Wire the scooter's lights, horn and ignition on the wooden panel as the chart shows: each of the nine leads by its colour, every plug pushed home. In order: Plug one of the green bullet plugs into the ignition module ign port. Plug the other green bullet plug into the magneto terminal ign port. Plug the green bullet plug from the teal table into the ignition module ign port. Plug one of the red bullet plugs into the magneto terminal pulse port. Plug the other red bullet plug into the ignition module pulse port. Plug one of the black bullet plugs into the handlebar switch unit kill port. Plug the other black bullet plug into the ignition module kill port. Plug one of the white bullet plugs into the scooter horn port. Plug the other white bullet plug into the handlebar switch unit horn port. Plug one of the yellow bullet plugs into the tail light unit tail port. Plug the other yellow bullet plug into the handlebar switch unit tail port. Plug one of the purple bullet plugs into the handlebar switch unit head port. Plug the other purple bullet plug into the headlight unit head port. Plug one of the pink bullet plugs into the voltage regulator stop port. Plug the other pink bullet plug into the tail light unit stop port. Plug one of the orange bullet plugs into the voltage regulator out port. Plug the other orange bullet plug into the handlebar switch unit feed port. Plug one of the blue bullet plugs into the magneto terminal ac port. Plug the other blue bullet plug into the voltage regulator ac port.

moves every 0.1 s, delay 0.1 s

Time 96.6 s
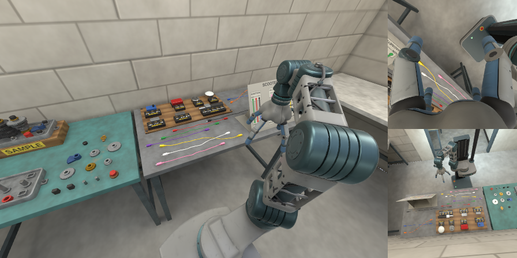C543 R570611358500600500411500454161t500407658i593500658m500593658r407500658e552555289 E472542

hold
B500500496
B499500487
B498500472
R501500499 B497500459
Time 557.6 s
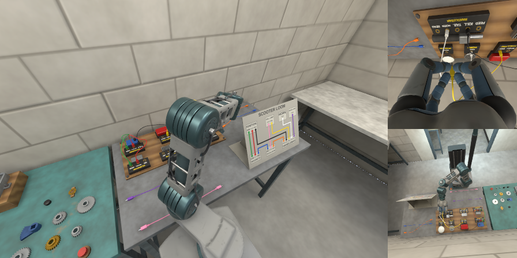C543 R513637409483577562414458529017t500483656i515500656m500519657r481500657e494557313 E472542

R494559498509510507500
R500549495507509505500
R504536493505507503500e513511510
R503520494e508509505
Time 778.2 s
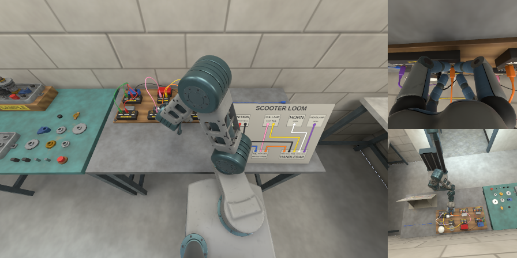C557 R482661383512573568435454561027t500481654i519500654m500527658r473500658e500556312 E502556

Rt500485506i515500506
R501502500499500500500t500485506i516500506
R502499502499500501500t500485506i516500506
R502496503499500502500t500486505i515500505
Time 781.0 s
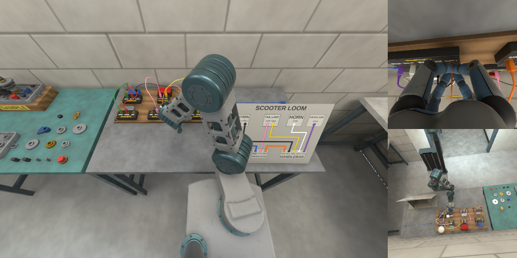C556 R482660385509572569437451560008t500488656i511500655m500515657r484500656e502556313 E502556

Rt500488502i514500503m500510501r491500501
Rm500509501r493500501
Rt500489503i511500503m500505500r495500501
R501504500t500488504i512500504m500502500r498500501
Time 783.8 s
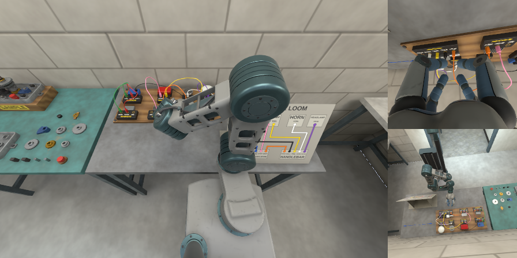C557 R482635365512575565445450567041t500470657i530500657m500530657r470500657e527550300 E502556

R536476526496521512500
R543482531495520512500
R548488534494518512500
R551493535494517512500
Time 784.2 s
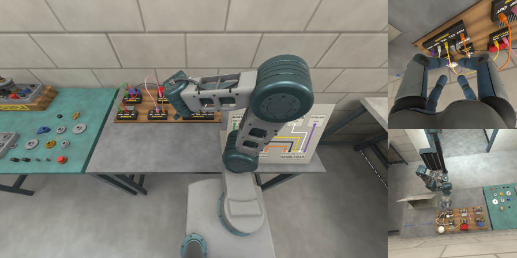C557 R498626375516582556477448582043t500469657i531500657m500531657r469500657e538550300 E502556

R552498535493517512500
R551503535492516512500
R551508535491515512500
R551513535490515512500
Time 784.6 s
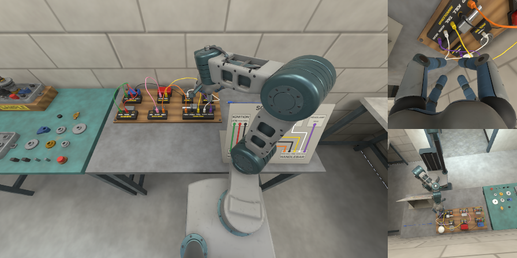C557 R519626390513590542506457590043t500469657i531500657m500531657r469500657e544550304 E502556

R549518534488514513500
R546522533487514514500
R542525530487515514500
R538529526488515514500
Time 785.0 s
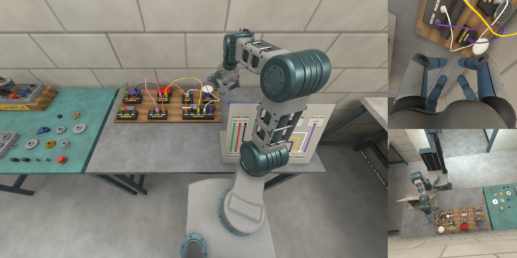C557 R539633403503597523533477592043t500469657i531500657m500531657r469500657e549555322 E502556

R532533522488514514500
R527536519488514515500
R521539515488515515500
R516540511488514514500
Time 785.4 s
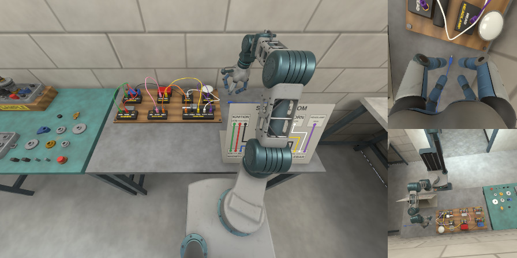C557 R552647412486599506554502584043t500469657i531500657m500531657r469500657e561568341 E502556

R508536506492510510500
R502531503496505506500
R498517501499502503500
R499506501
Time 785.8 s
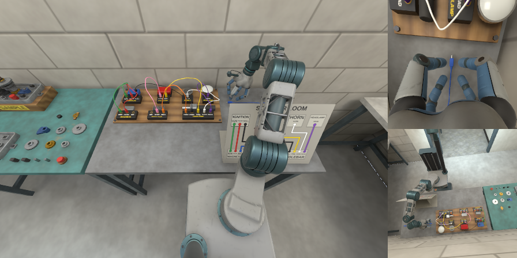C557 R556661414474597498563518576043t500469657i531500657m500531657r469500657e566578349 E502556

R499501500500500500500
hold
R499501500t500504500i496500500m500496500r505500500
R497506499500501500500
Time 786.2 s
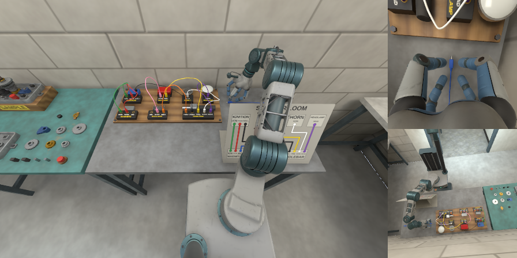C557 R556661414474597498563518575043t500469657i531500657m500531657r469500657e566578349 E502556

R495511497500502500500t500504500i496500500m500496500
R494514497500503500500t500501500i499500500m500499500
R495514498500503500500t500502499i496500498m500496498r504500498
R497511499t500501500i498500500m500499500r502500500
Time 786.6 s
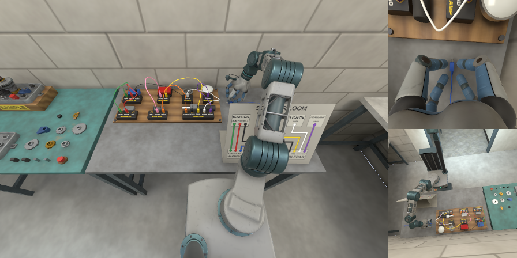C557 R554666413474597499565519573035t500473657i527500657m500527657r474500657e565578349 E502556

R498509499t500502500i496500499m500496499r504500499
R500506500t500501500
R500504500t500500501i500500501m500500501r499500501
Rt500502499i498500499m500498499r502500499
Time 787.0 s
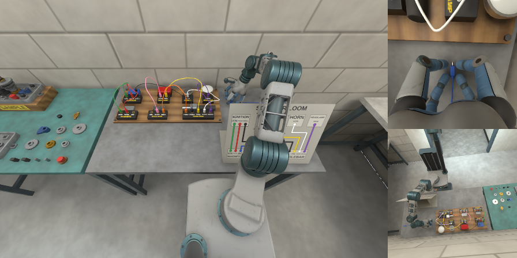C557 R553670413474597499566518573030t500475657i524500656m500524656r477500656e565578349 E502556

Ri498500499r502500499
Rt500500501i501500500m500502501r497500501
Rt500504501i497500501m500498502r502500502
Rt500500501i502500501m500502501r498500501
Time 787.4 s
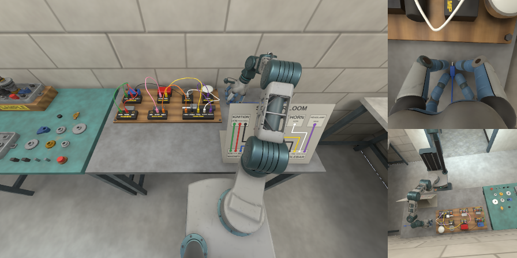C557 R553670413474597499566518573028t500476658i523500656m500523656r478500656e565578349 E502556

Rt500502498i496500499m500497499r503500499
R500501500t500503499i495500499m500496499r505500499
Rt500503499i495500499r505500499
hold
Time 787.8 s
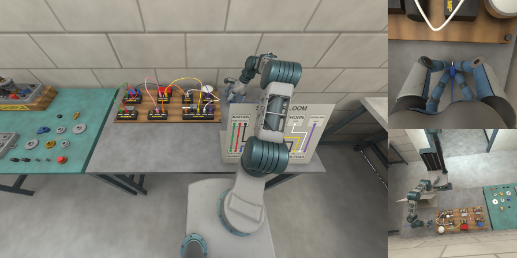C557 R553670413474597499566518573022t500480656i519500656m500521656r481500656e565578349 E502556

hold
Rr502500499
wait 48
R500501500
hold
hold
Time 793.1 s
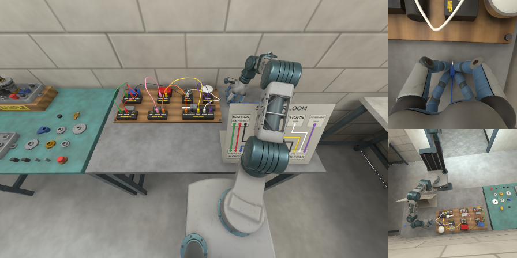C557 R553670413474597499566518573021t500480656i518500656m500520656r481500656e565578349 E502556

R500502500
R500503500
hold
R500504500
R500501500
R500497500
R501490500
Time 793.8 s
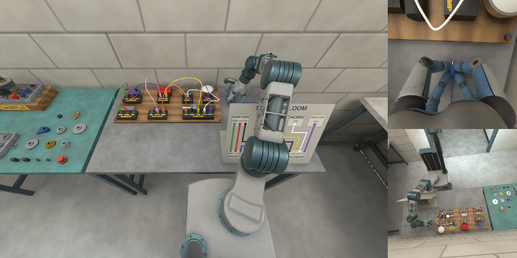C557 R553670413474597499566518573021t500480656i518500656m500520656r481500656e565578349 E502556

R503482500
R504477500
R505477500
R504486500
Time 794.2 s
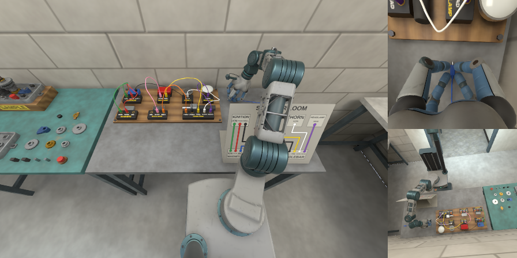C557 R555661413474597499566518573021t500480656i518500656m500520657r481500656e565576347 E502556

R501495500
hold
R500500500
hold
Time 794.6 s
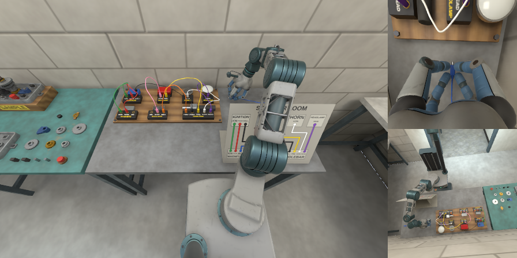C557 R555660413474597499566518573021t500480656i518500656m500520657r481500656e566576347 E502556

hold
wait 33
R500497498
R497484491500502500500
R494469483500504499500
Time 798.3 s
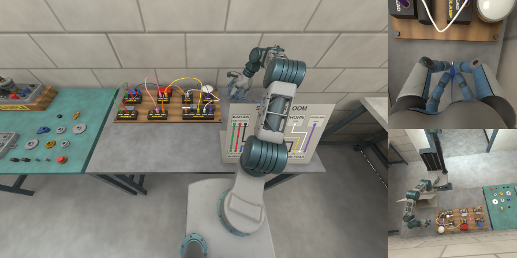C557 R555659412474597499566519573021t500480656i518500656m500520657r481500656e565574345 E502556

R488456474501505496500e489464464
R481452469503504492500e481459452
R473453465505503489500
R466457464506502489500
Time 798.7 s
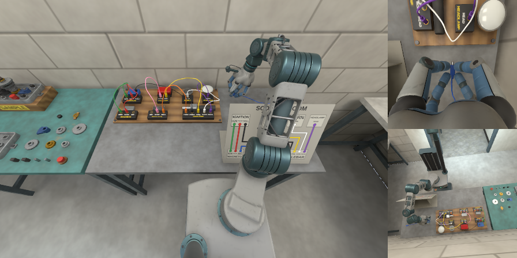C557 R549641401482598504572510569021t500480656i518500656m500520657r481500656e557558327 E502556

R461463464506501489500
R458468464505500489500
R453473463505499489500
R450478463506498490500
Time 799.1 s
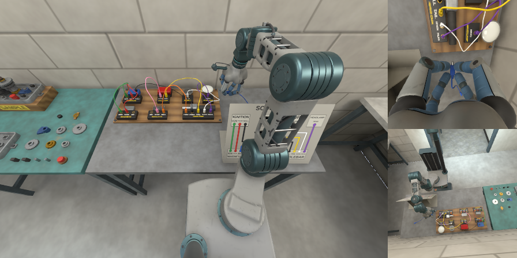C557 R533626387497599514573493568021t500480656i518500656m500520657r481500656e547550305 E502556

R449483462506497490500
R448486462506496491500
R446491462507495491500
R446494461507493491500
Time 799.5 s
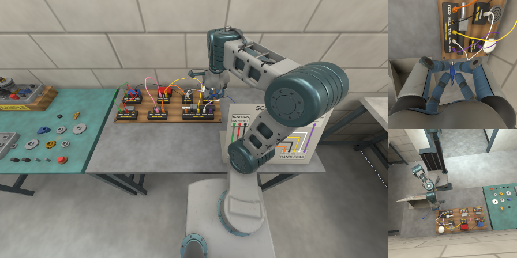C557 R512619371508597524568477569021t500480656i518500656m500521657r481500656e542550295 E502556

R447497460507491492500
R448499460508489493500
R449501459508487494500
R448501459508485494500
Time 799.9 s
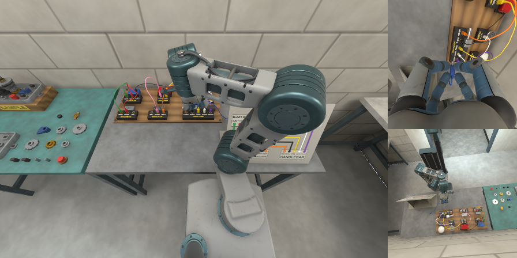C557 R491618355514592538555461574021t500480656i518500656m500521657r481500656e534551295 E502556

R448499460507484496500
R448498462507483497500
R447496465505483498500
R446495467504483499500
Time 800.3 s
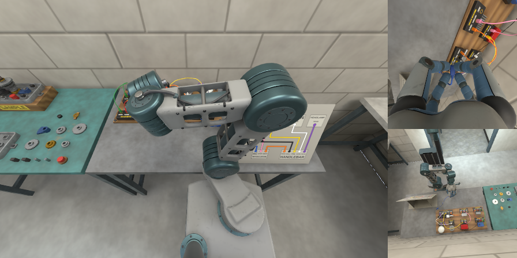C557 R469617339508586550534450580021t500480656i518500656m500521657r481500656e521550294 E502556

R445494470503484499500
R444493473503485500500
R442494475502486500500
R441495477501487500500
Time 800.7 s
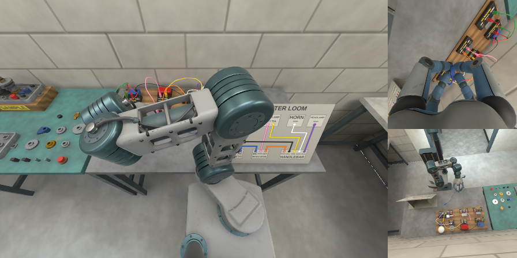C557 R445614327497584555515446583021t500480656i518500656m500521657r481500656e505550289 E502556

R441496480501488500500
R440499483501488500500
R439502486501487500500
R439506490501487500500
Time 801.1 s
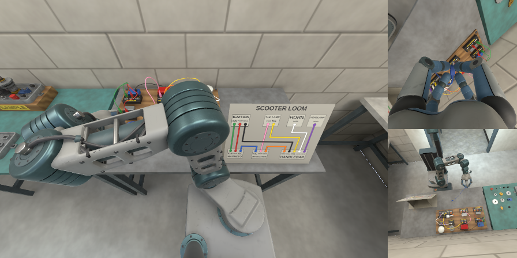C557 R419613319489583554500446584021t500480656i518500656m500521657r481500656e486552281 E502556

R440513495501487499500
R443521502501487497500
R453531514501488496500
R465540526502489494500
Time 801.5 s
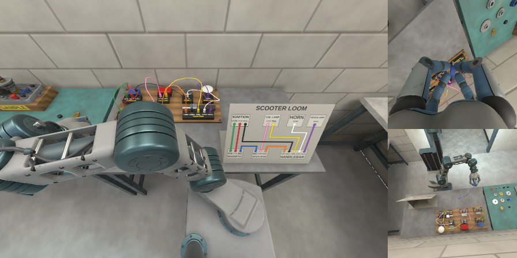C557 R395620318483583552482445582021t500480656i518500656m500521657r481500656e468559278 E502556

R481544538503490493500
R495544545503491492500
R507540549504493490500
R514535552505494489500
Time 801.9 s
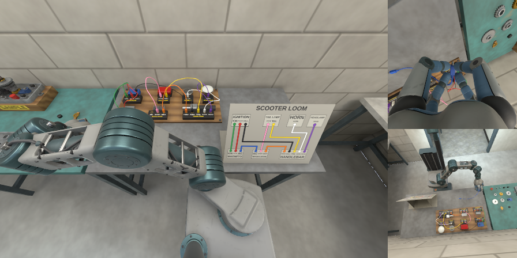C557 R388638333486583554465445576021t500480656i518500656m500521657r481500656e460567286 E502556

R516530554506495488500
R518525557506495488500
R519519558507496487500
R519514559508496486500
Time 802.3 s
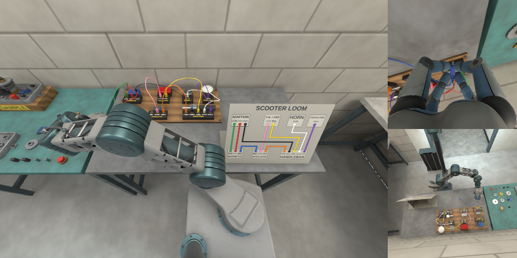C557 R395650356497580560450447568021t500480656i518500656m500521657r481500656e454574296 E502556

R518509558508496486500
R517505556508497488500
R515503546506498491500
R511501533504499494500
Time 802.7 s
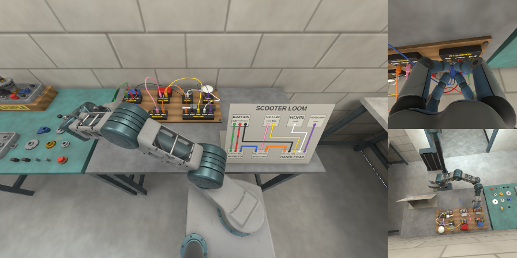C557 R403654380509573568437451560021t500480656i518500656m500521657r481500656e450584304 E502556

R506499518
hold
R501500501501500500500
hold
